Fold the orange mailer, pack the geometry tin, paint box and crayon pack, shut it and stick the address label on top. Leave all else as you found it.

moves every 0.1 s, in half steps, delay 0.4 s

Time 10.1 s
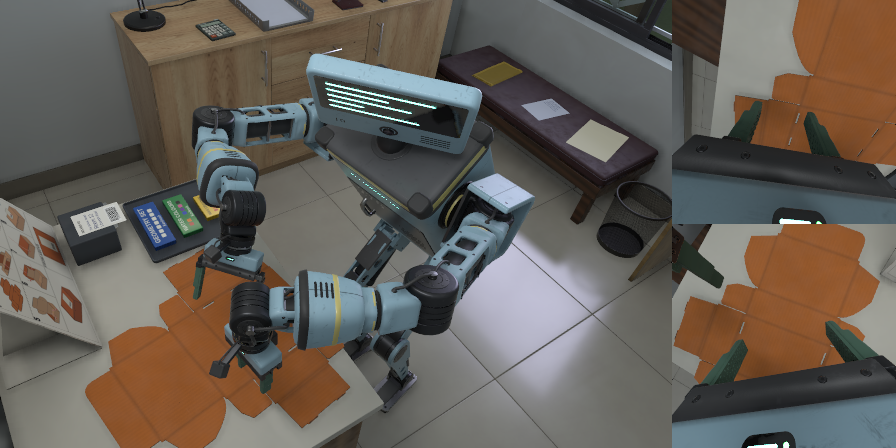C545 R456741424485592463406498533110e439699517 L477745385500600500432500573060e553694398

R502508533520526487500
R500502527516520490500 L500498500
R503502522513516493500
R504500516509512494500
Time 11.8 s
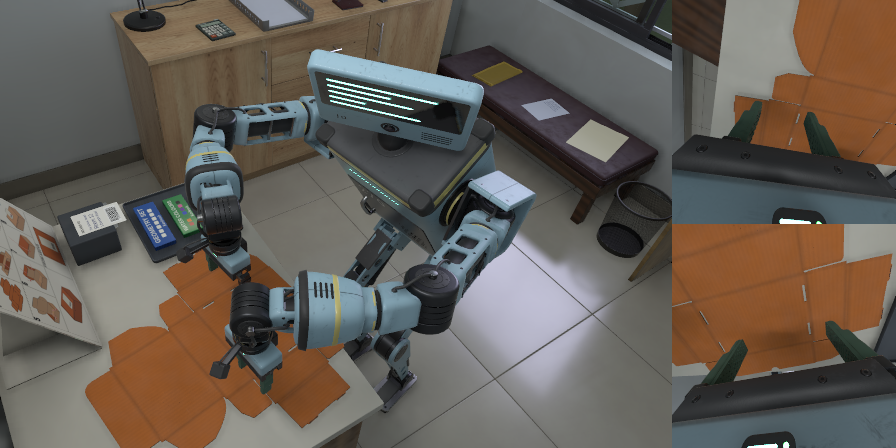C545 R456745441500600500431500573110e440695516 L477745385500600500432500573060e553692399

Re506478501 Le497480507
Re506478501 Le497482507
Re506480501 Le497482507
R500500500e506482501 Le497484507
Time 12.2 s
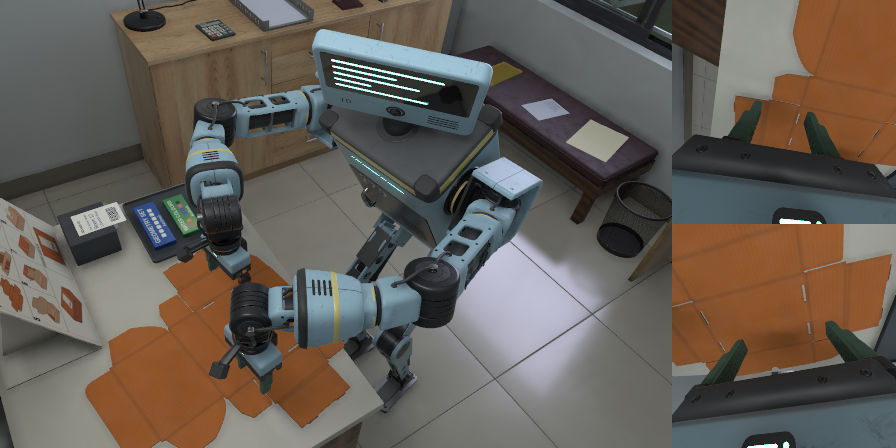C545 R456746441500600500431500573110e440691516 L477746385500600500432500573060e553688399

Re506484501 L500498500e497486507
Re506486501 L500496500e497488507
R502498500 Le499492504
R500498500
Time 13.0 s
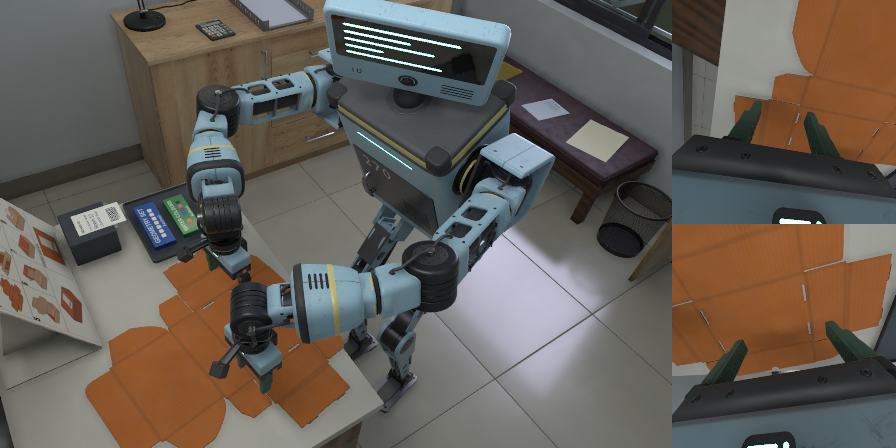C545 R456746441500600500431500573110e442685517 L477746385500600500432500573060e552682402

R501526498500500500474 L501526498500498502500
R503554497 L501556498503498503500
R505576495 L501578498505498503500
R504580493e510536489 L499578496505498505500
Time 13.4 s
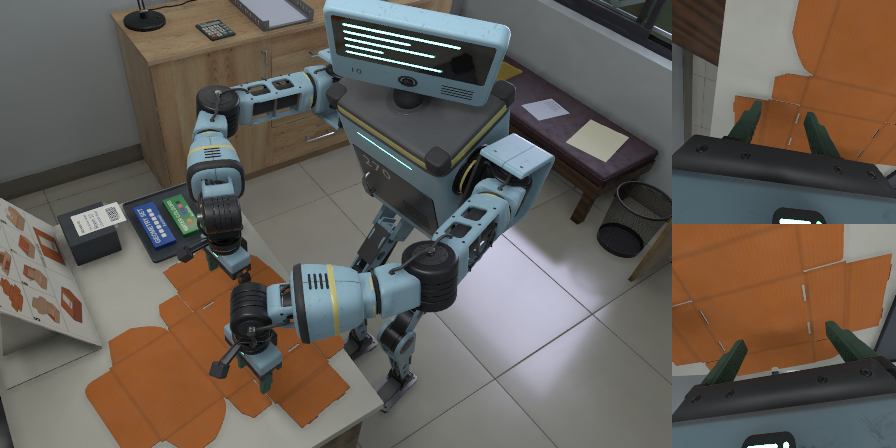C545 R456746441500600500431500573110e442685517 L477746385500600500432500573060e552682402

R503566497 L499564496505500505500
R501544498 L500542498503500503500
R502534500 L500532502
R500528500 L498524500
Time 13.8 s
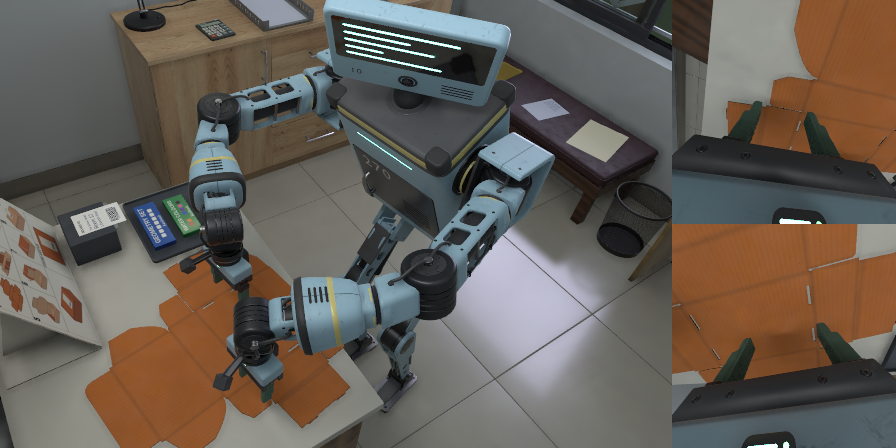C545 R457759440500600500431500573084e444693515 L477759384498600503430496572060e552691402

R500526500 L498522500
R500526500 L499520502
R500520500 L495512505
L489506507
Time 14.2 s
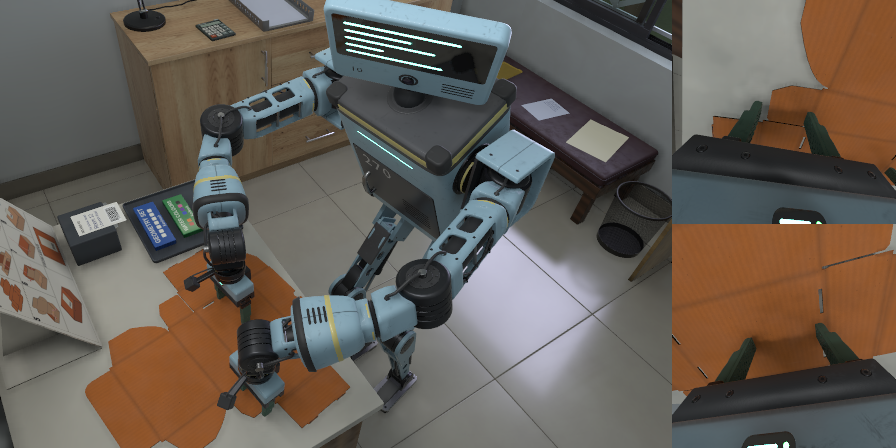C545 R457769439500600500431500573084e445697514 L477768384496600505430494571060e551696402

L487502507
L489498507
L493498506
hold
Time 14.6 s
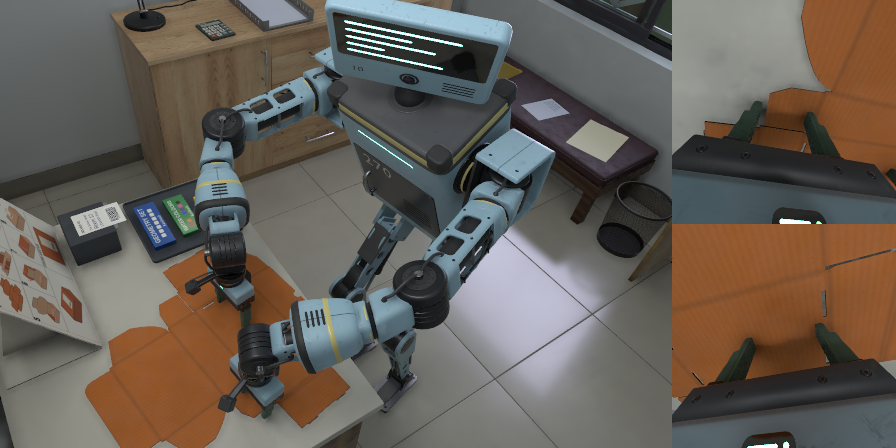C545 R457770439500600499431500573084e445698514 L476771385495600504430494572060e550698404

hold
R500526500 L493496504
R500532500 L493490506
R500534500 L491484506
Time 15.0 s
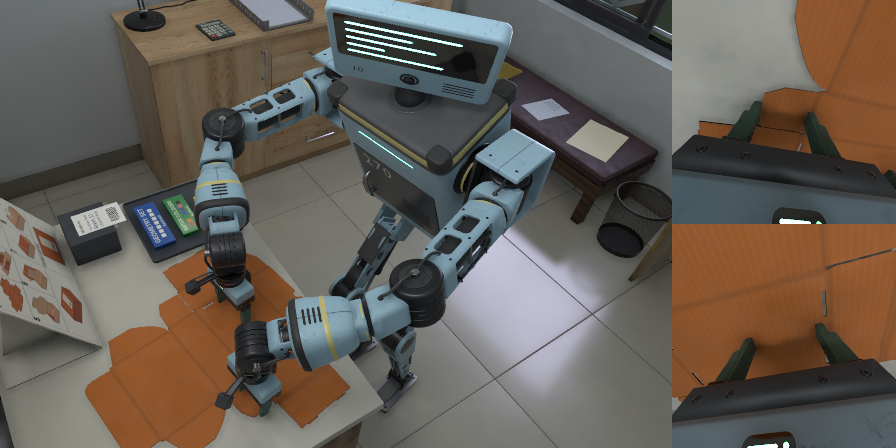C545 R457770439500600500431500573084e445698514 L475771386496600504430494571061e549698404

L490478509
L484468512e500476500
L479460517505500503500e496470501
L470458528508502506500e497478503
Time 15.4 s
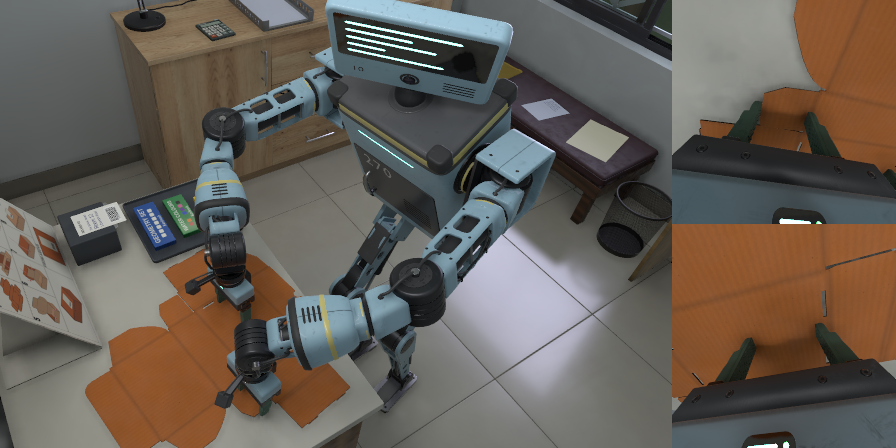C545 R457770439500600499431500573084e445699514 L475770386496600503430495572061e549697404

L462462538513502511500e497488503
L455472544518500516500e494498501
L450486549523500519500e497508503
L448508549523502519500e494520508
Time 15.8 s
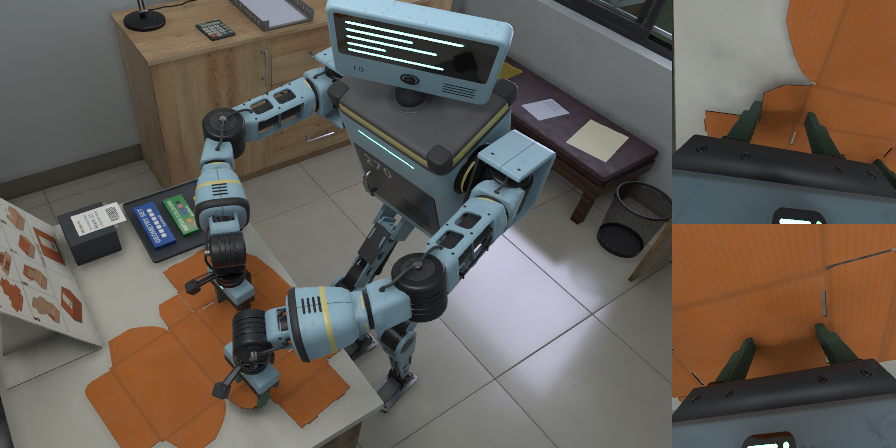C545 R457770439500600499431500573084e445699514 L473762388495600504430493571061e549692404

L452528548518502516500
L458548539516500515500
L468560528517500512500
L474552519515500511500
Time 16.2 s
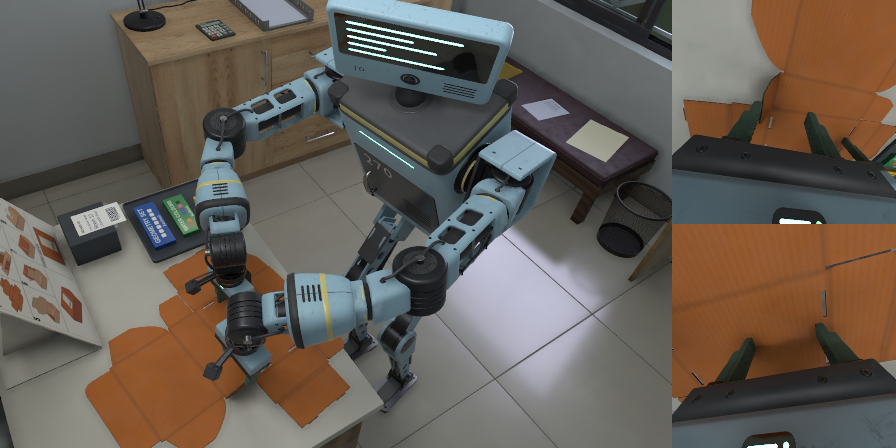C545 R457770439499600499431500573084e445699513 L465753397484598515432478570060e547691405

L479534515509500510500
L488528509
hold
L503484497500500498500
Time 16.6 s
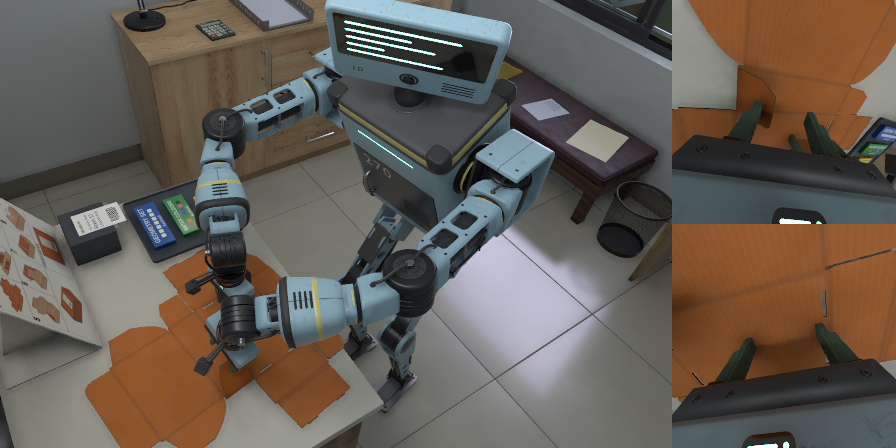C545 R457770439500600500431500573084e445699514 L457761405475593527435464567060e544699409

L518458496495500495470
L544462502492500494500e545458456
L567480513492500492500e562460448
L584496509491500490500e571470450
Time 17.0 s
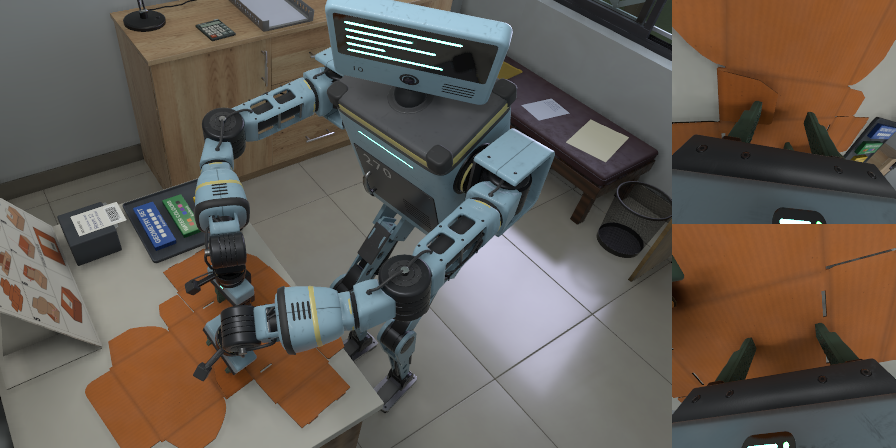C545 R457770439500600499431500573084e445699514 L456764407472592528436460566060e545700408

L591508495491500490500e574478456
L592514470491500490500e573484462
L590518448491500490500e571486469
L585516435491500490500
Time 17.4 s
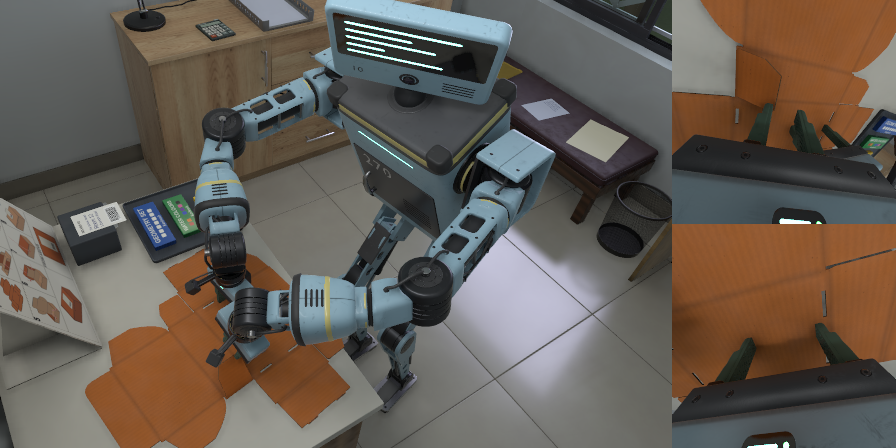C545 R457770439500600499431500573084e445699514 L467757409477595522434468568030e557692398

L583516433491500490500
L581520436491500488500
L579520436491500488500
L565522446492500492500e543496490
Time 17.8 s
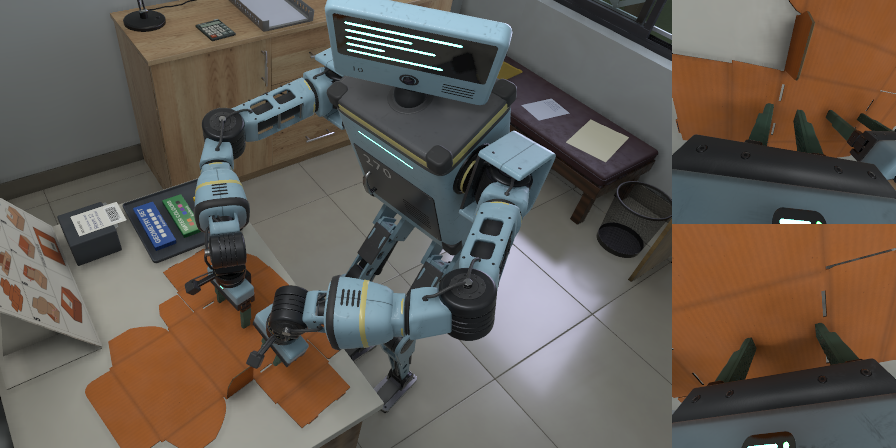C545 R457770439500600499431500573084e445699514 L488760402484597515432478570030e574689391

L544528461494500493500
L523530476
L509528488
L501528496500500498500
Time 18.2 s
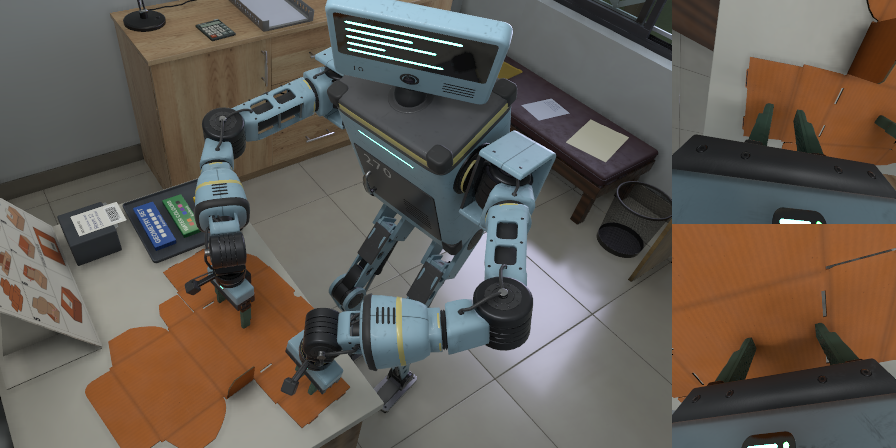C545 R457770439500600499431500573084e445699514 L506763389491599508431488571030e586688388

L496528499
L492520502
L489510505
L487502507
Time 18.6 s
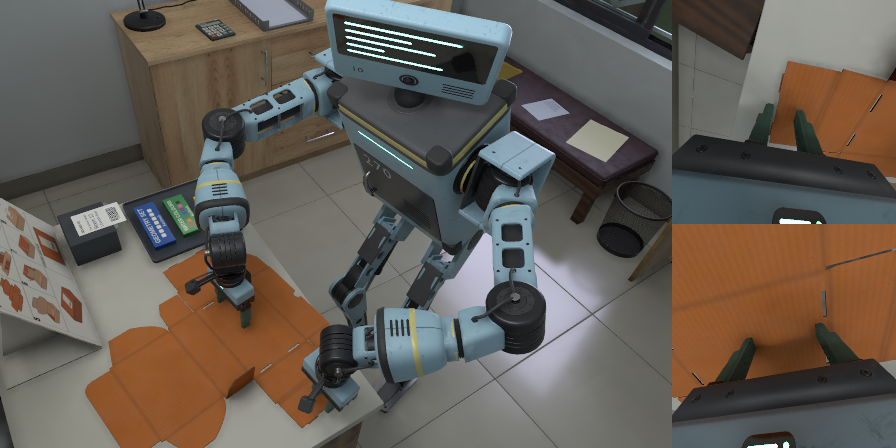C545 R457770439500600499431500573084e445699514 L512769385494600506431491571030e588691388

L487500507
hold
L491502504
hold
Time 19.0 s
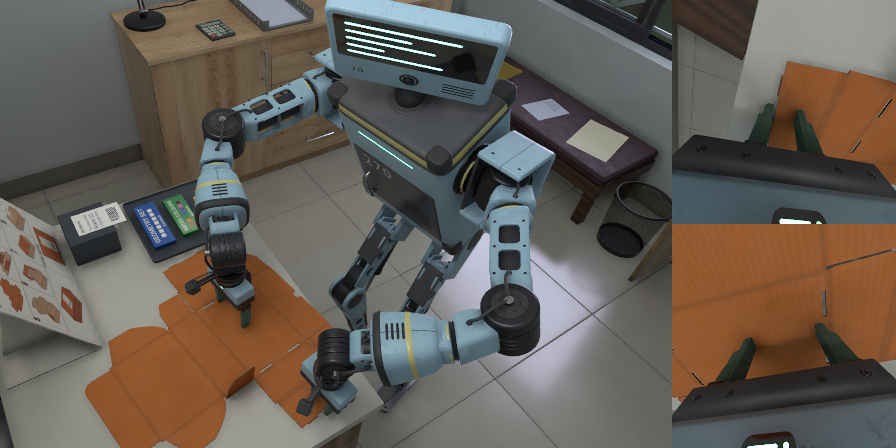C545 R457770439500600499431500573084e445699514 L510772386494600506431492571030e586692388

hold
R500538500 L489496507
R500540500 L487490507
L488484509
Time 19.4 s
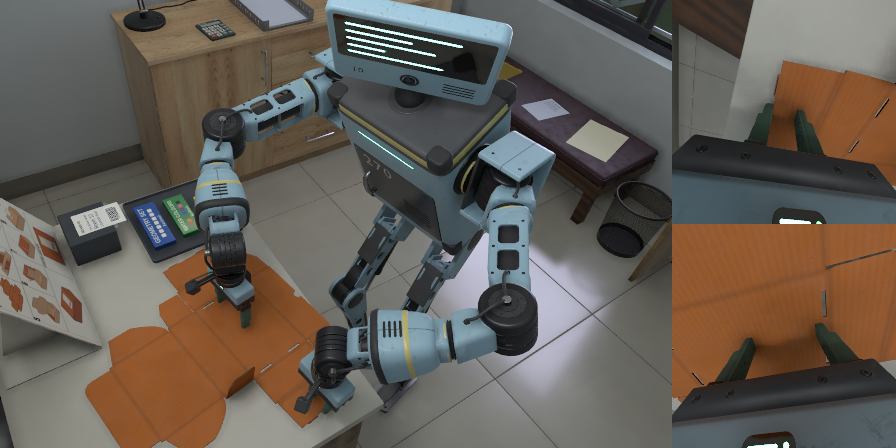C545 R457770439500600500431500573084e445699514 L510772386495600505430493571031e585692388

L486478510
L482474512
L481472515e494480501
L478472520
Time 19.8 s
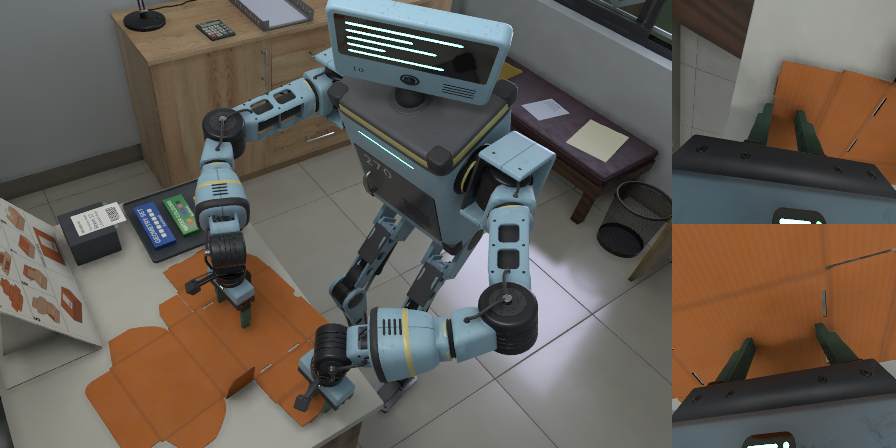C545 R457770439499600499431500573084e445699514 L510769387495600505430493571032e585691388

L474474522505502505500
L473478525510502508500
L473482523510500508500
L481482515
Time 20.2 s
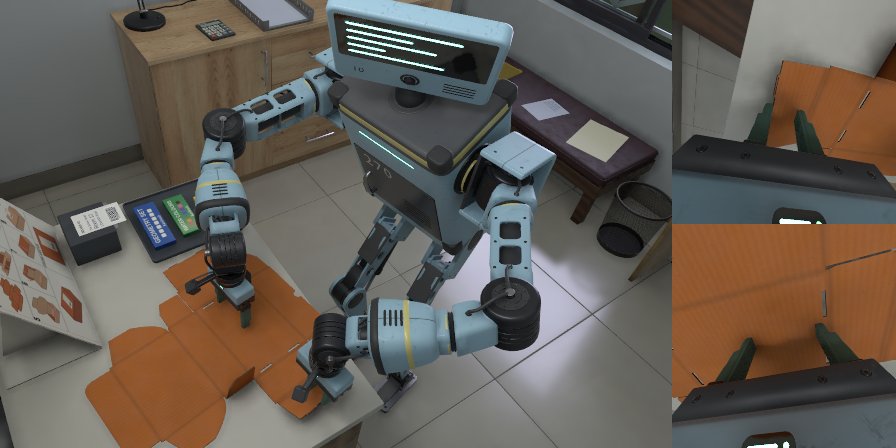C545 R457770439499600499431500573084e445699514 L508762388495600504430493571032e584687388

L492480508505500503529
L506488523502500501500
L517502547500500500500
L525516570497500497500e514490499
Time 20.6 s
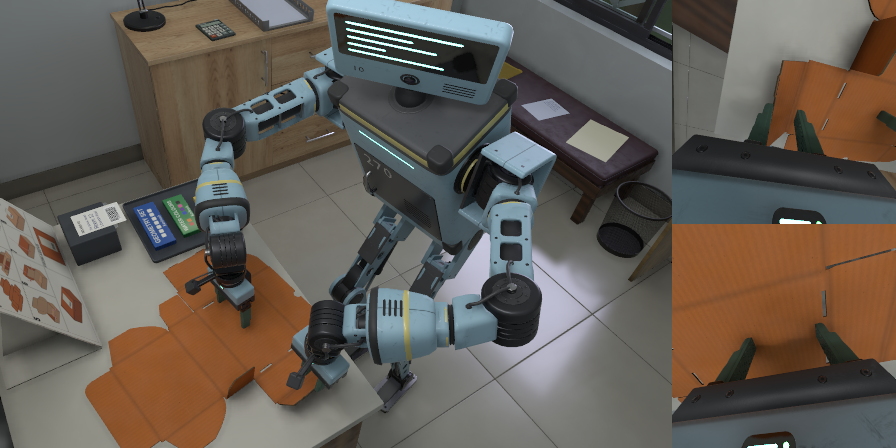C545 R457770439499600499431500573084e445699514 L505756392492599508431488571030e584685388

L527526580497500495500e502496500
L525540578497500495500e492508500
Re503514497 L520552569497500497500e484514502
L511542549500500498500
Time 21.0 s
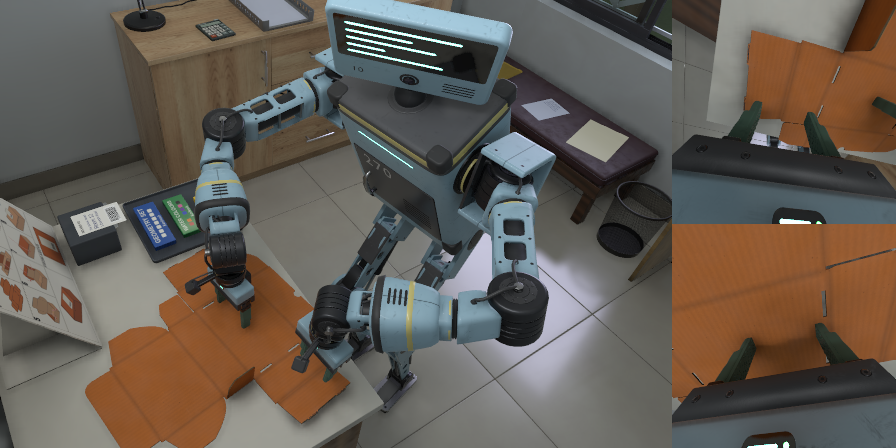C545 R457770439500600499431500573084e445699514 L508756403492599508431489571060e587684388

L505536532500500498500
L502532518
L497526507
L496526501
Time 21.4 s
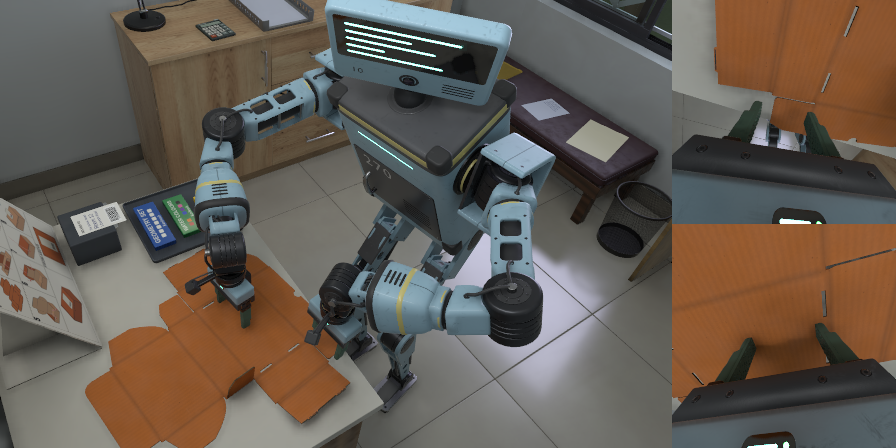C545 R457770439500600499431500573084e445698513 L513764418494600505430493571060e584686388

L496524499
L492516502
L487506505
L485504508
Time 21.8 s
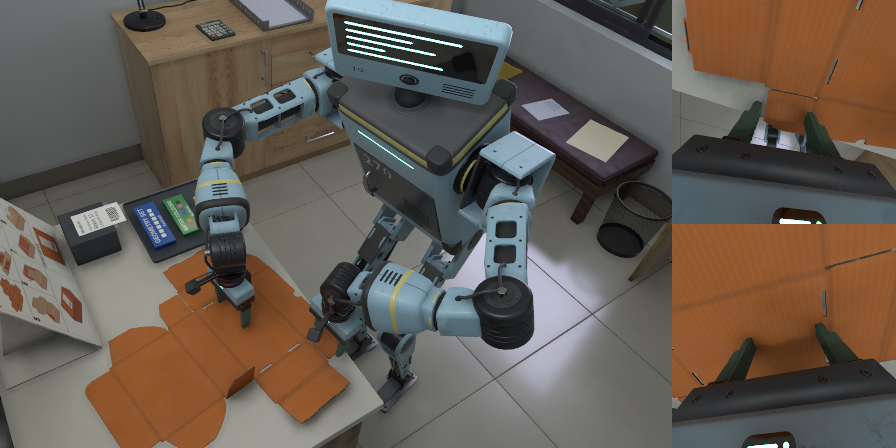C545 R457770439500600499431500573084e445698513 L514770421495600504430493571060e582689388

L487502507
hold
hold
L489496505
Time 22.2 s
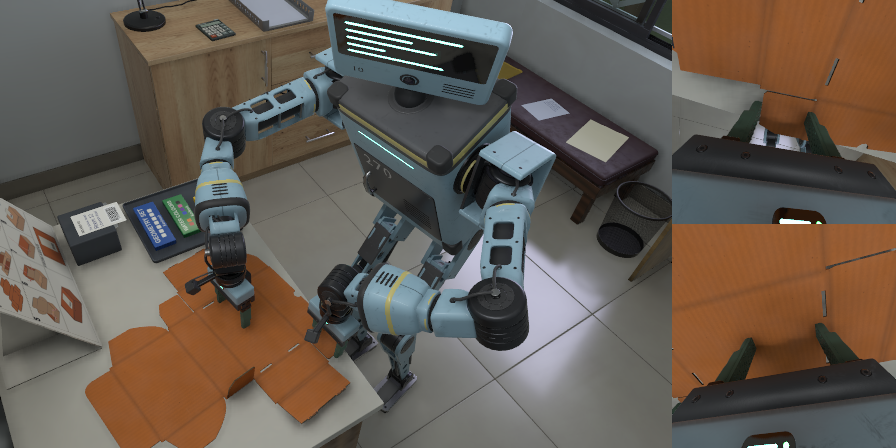C545 R457770439499600499431500573084e445698513 L513772422496600504430494571061e580690389

R502538500 L489490505
L489482505
L487476507
L482468512
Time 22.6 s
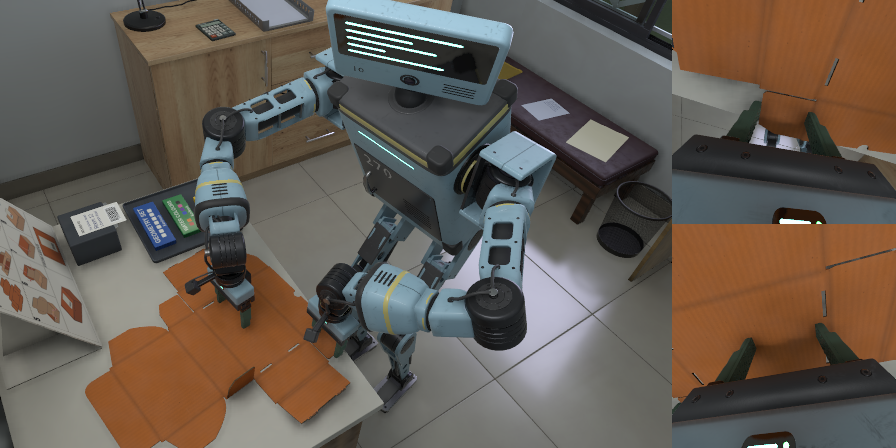C545 R457770439500600499431500573084e445698513 L513771422496600503430495571062e580689389

L476460518e485476506
L468458528510502508500e489478505
L457462537515502513500
L451474544521500518500
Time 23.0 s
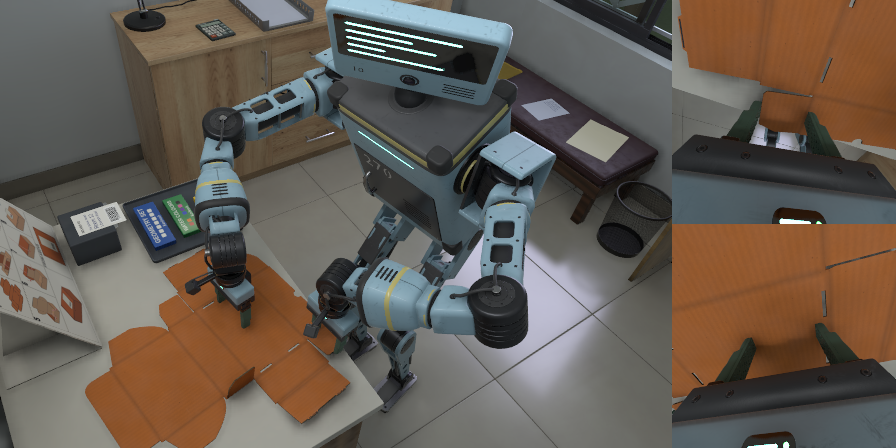C545 R457770439499600499431500573084e445698513 L512766423496600503430495571062e580687389

L448490549523500521500
L447512547522502522500
L451530544521502518500
L459548534518500514500
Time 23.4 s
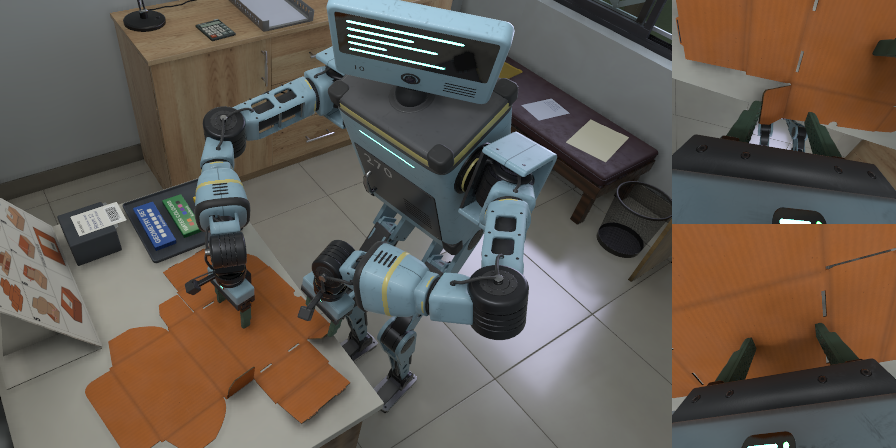C545 R457770439499600499431500573084e445698513 L506755429490599510431486571061e578683390

R500538502 L467560526516500515500e492544502
L472548521514500515500
L481534515509500510500
L487526507505500505500
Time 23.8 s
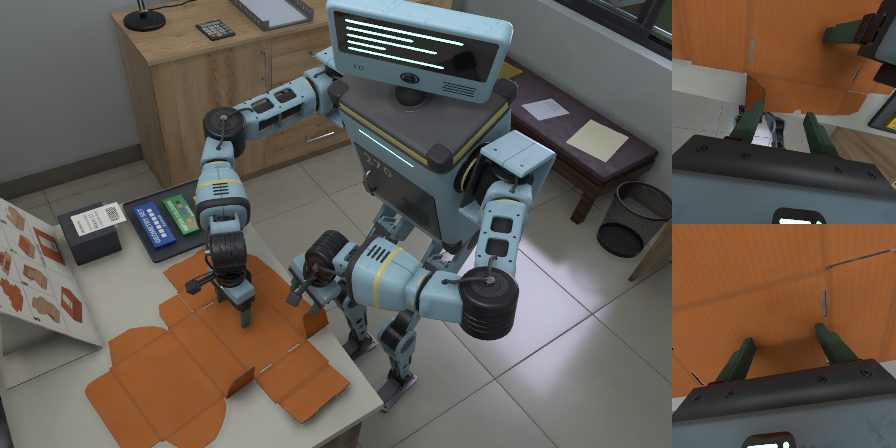C545 R457770439499600499431500573084e445698513 L497757440479595522434470568060e574688391

R500534500 L492514500
R500516502 L496486491495500495500
R497492503501500498476 L495464481489500490500
R470468513500500498500 L481464463484500485500
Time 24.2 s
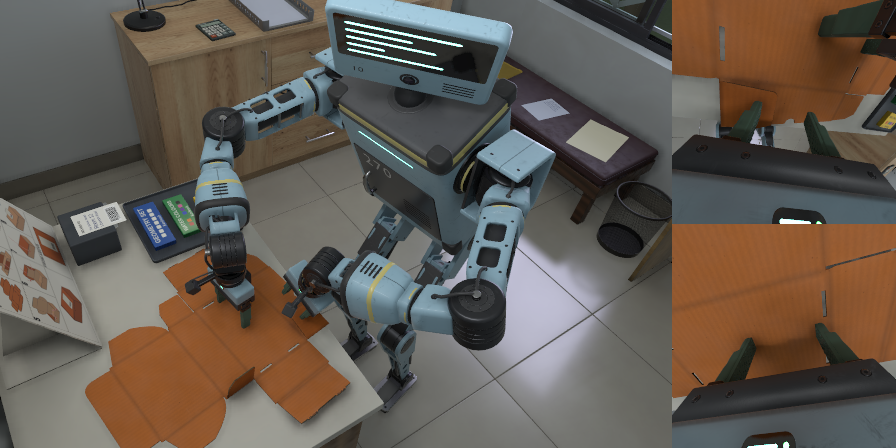C545 R457770439499600499431500573084e445698513 L493765444472592529436460566060e573695391

R440452522497500497500 L467480448479500480500e446464523
R418470517495500495500 L451502440478500478500e430476533
R405500506 L444520435478500478524
R401516499497500497500 L451538440481500480500
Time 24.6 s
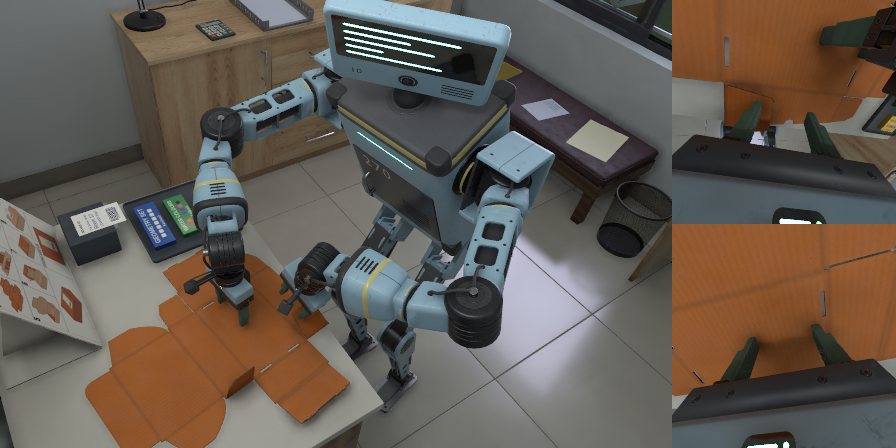C545 R454767440500600500431500573060e443697516 L491759439478595522434469568060e569690392

R409514497497500497500 L460544452484500485500
R428512501498500499500 L472540470487500489500
R451510499498500499500 L483532481490500492500
R471514499 L494530491
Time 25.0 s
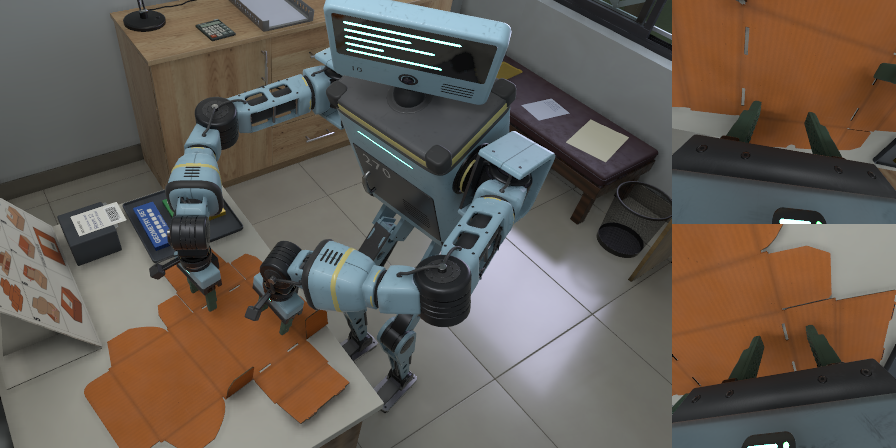C545 R434764442504600497431505572060e441697520 L480762425494600506431491572077e554688400

R485520499 L499530496
R497524497 L500528500
R501522496 L500526500
R504516493 L500526500
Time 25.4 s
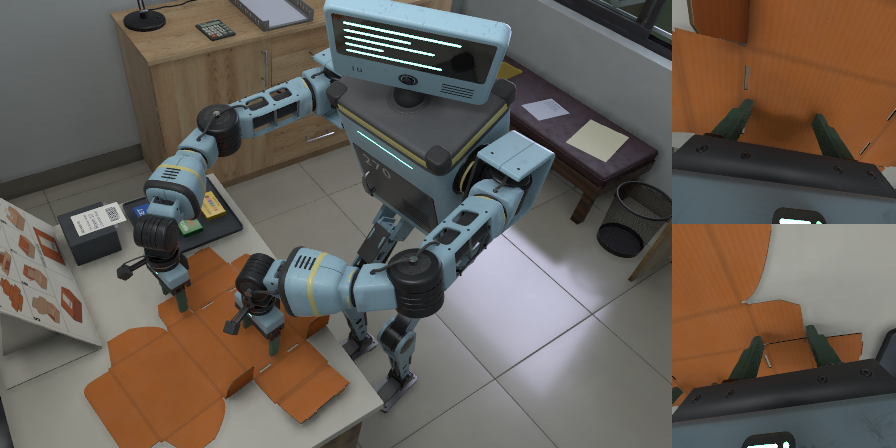C545 R422767442505600495431507572060e443699517 L475770420501600500431501572084e547692405

R506508490
R509504488
R509502488
R507502488
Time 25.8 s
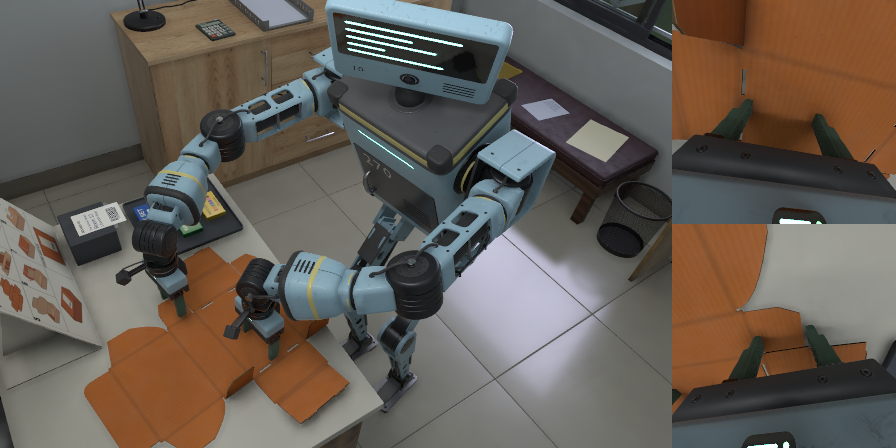C545 R422770442505600495431507572060e444702516 L475772420500600500431500572083e547694406

hold
hold
R506496490 L500532500
R506490490e497486503 L500538500
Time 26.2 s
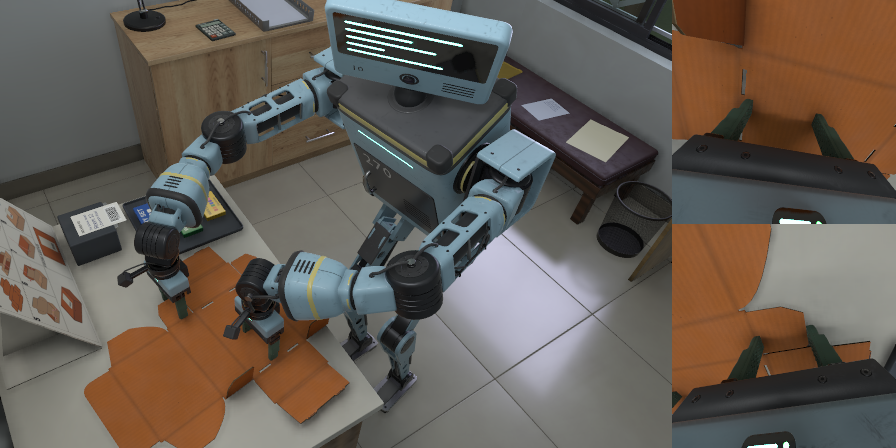C545 R423770441504600496432506573061e445702515 L475772420500600500431500572083e547694406

R506482490 Le495512505
R507478488
R512470483
R517462477497500497500
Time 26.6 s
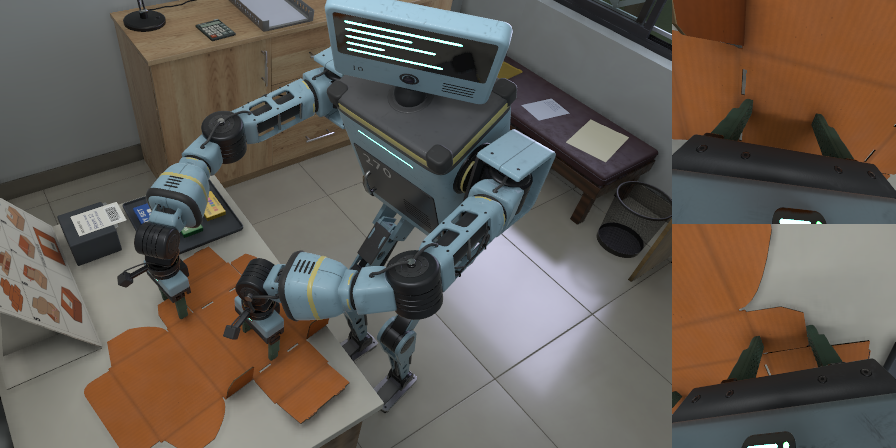C545 R423769441504600496432505573061e445700514 L475772420500600500431500572083e547694406

R527458467492500492500
R535462457487500487500
R543472449481498482500
R547488446478498478500
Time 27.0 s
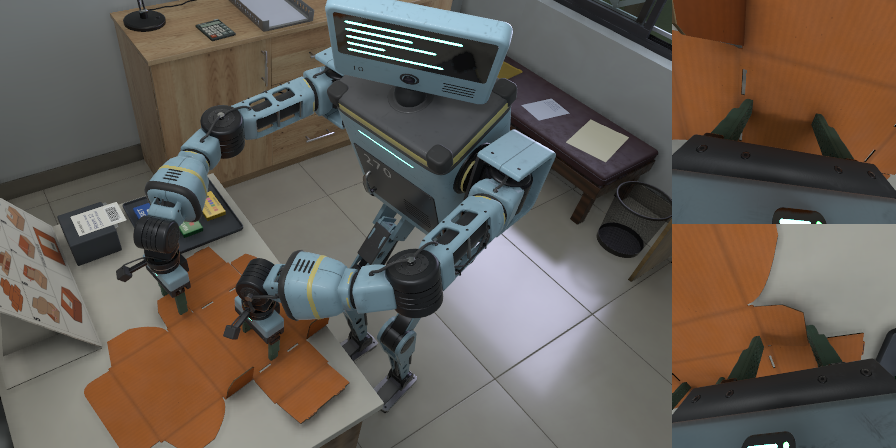C545 R424762440504600496432506573061e444696514 L475772420500600500431500572083e547693406

R546510444481498480500
R543530449484500483500
R536548454484500483500
R523558468486500485500
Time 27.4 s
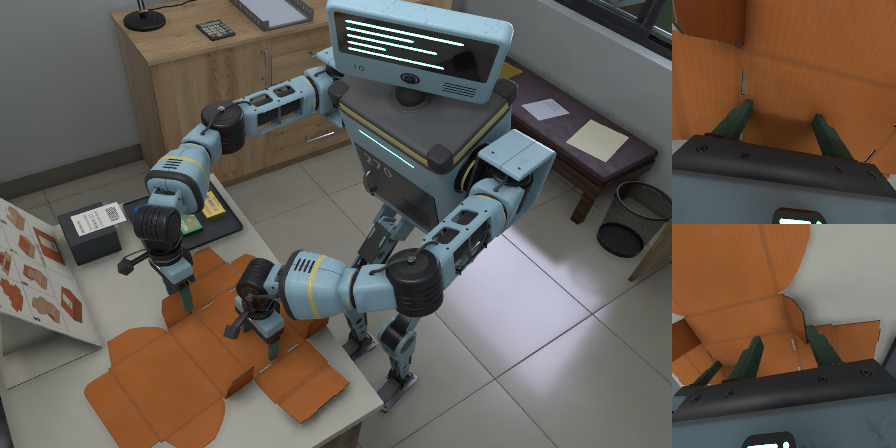C545 R432752431514598485433521571060e445694513 L475772420500600499431500572083e547693406

R518548471487500487500
R515536476490500492500e509520494
R509530486495500495500e505512497
hold
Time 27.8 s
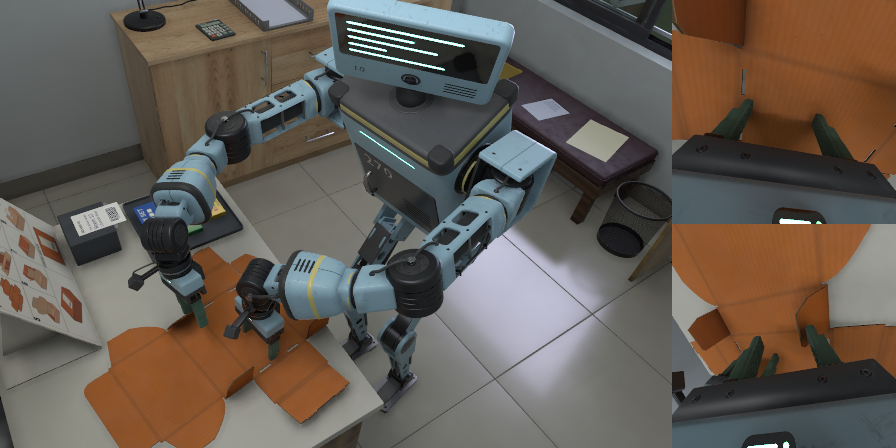C545 R441759422524594475436535568060e448701510 L475772420500600500431500572083e547693406

R495484505502500501500
R496462517505500505500
R506464542508500508500
R518480566510498508500
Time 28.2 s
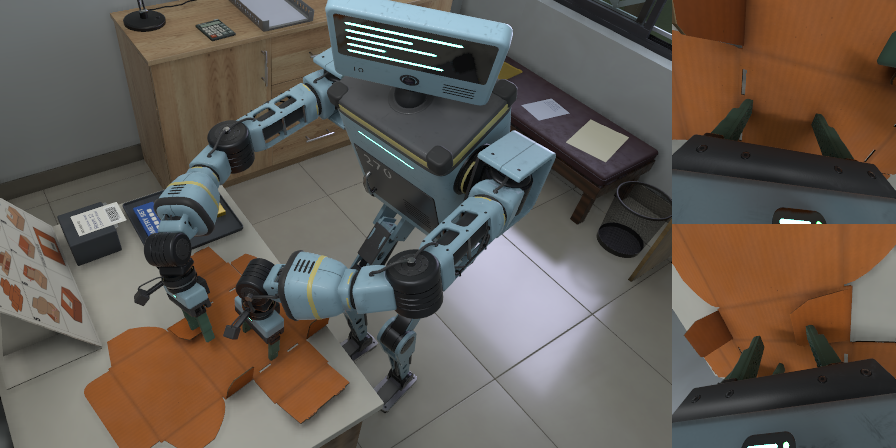C545 R443764420528591470438541567060e450704509 L475772420500600500431500572083e547693406

R513496583512500507500e453478573
R501510590512500509500e460480575
R481516593512500509500e467488576
R458516590512500507500e473492568
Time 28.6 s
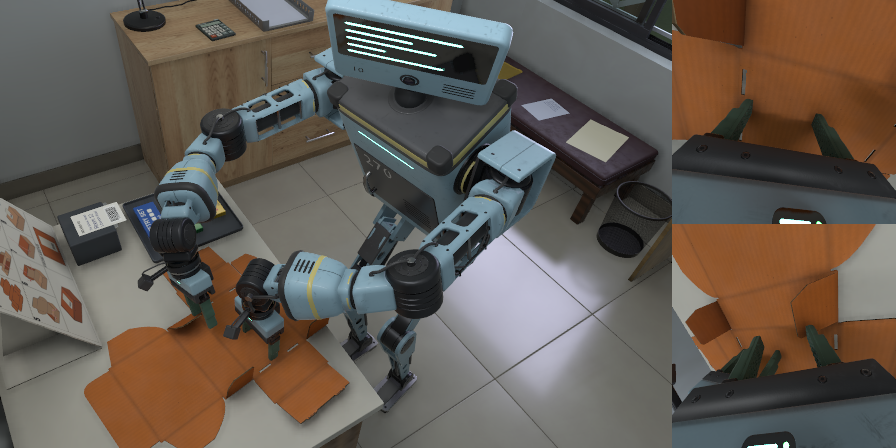C545 R445756429522594475435533568060e442699519 L475772420500600500431500572083e547693406

R445518587512500507500e478492565
R442518584512500509500e482492564
R445520581512500509500e487494557
R447522578512498509500
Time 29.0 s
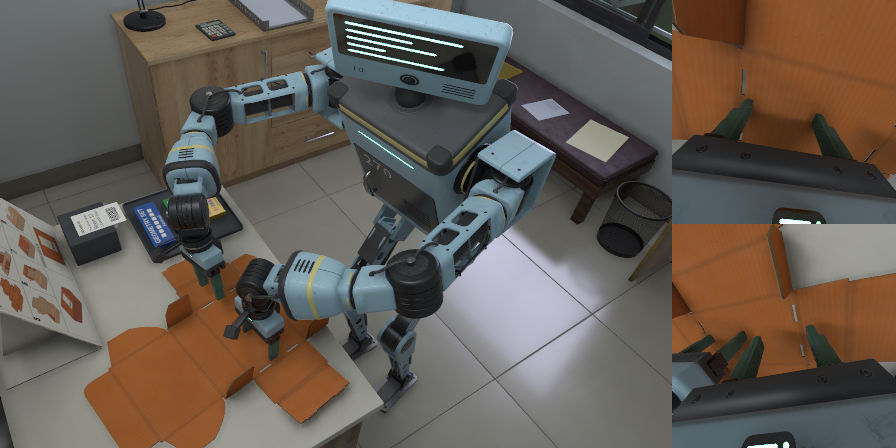C545 R442758450515597483433522571060e434695535 L475772420500600500431500572083e547693406

R457524560510498506500
R468530540507500504500
R482528519
R489528507
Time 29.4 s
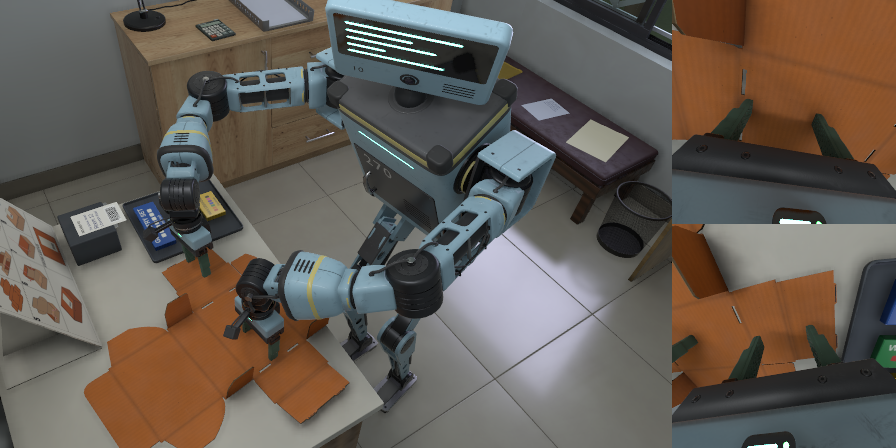C545 R430762468507599491432511572060e431694548 L475772420500600500431500572083e547693406

R494526499
R497526497
R502520491
R505510488
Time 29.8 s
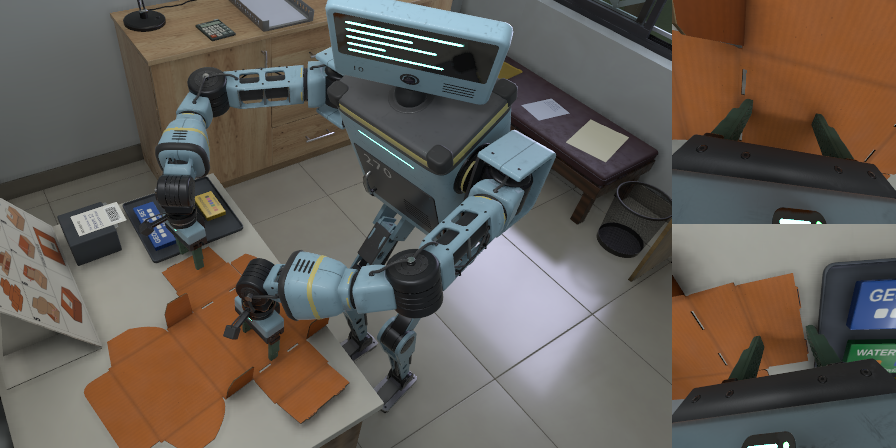C545 R426767474505600494431508572060e430696552 L475772420500600500431500572083e547693406

R507504486
R507502486
R507502486500500500500
hold
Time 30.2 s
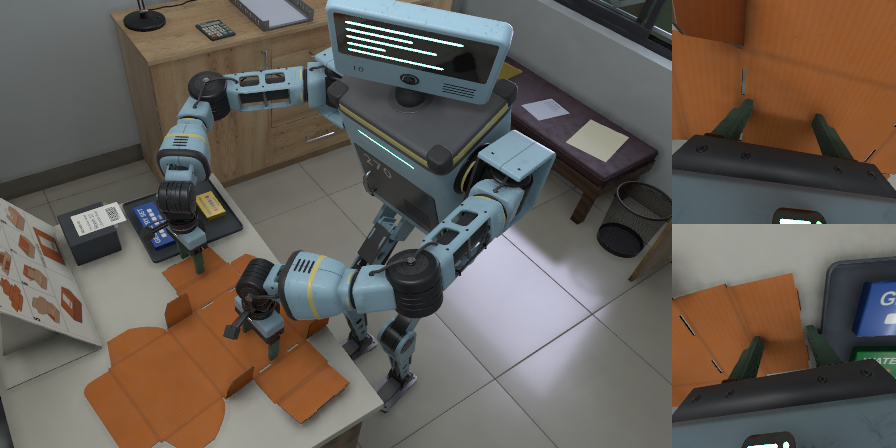C545 R427770474505600495432507573060e430698551 L475772420500600500431500572083e547693406

hold
R507496488497500495500 L500540500
R507490486494500493500 L500542500
R509482486
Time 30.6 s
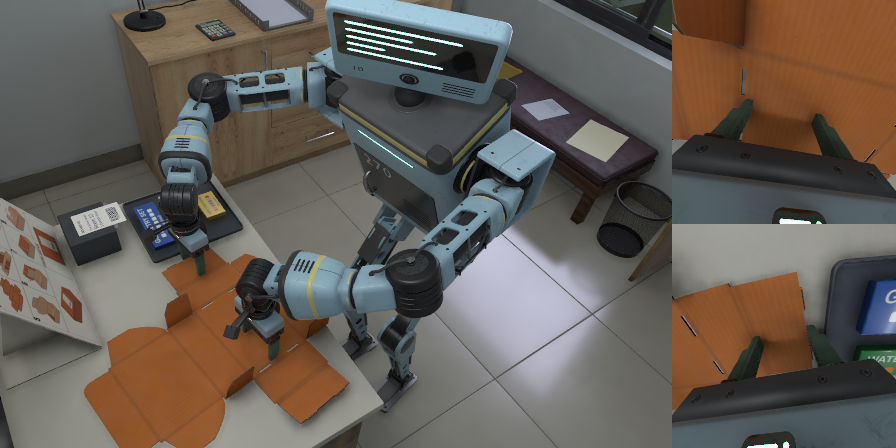C545 R427770473503600496432505573061e431698550 L475772420500600500431500572083e547693406

R510476483e498484500
R512472481
R515472478
R518472473495498495500
